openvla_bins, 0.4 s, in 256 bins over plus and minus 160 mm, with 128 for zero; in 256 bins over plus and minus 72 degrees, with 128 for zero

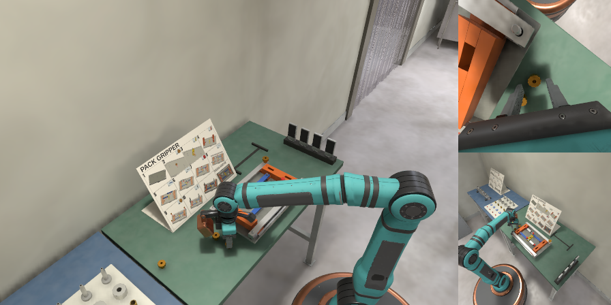R -2 323 1309, 2 78 63, 9 63 -77, 46. Base. Camera 1130, -2 -77 -63

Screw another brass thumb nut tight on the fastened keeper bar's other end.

129 141 139 128 128 128 107 128 128 128
